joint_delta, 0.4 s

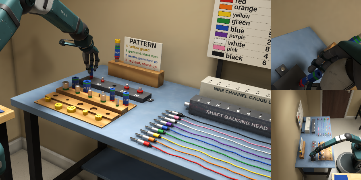R joints -12 45 75 19 0, 759 170 64, 7 2 -100, 97 21 7, 18, tips 15 32 123, 25 65 125, 6 64 125. Torso joints 567. Base. Camera -227 -685 505, 79 49 -38, 55 -84 5

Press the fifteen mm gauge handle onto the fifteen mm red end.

R501476489535499504t500497501i499501501m501501501 B500500500
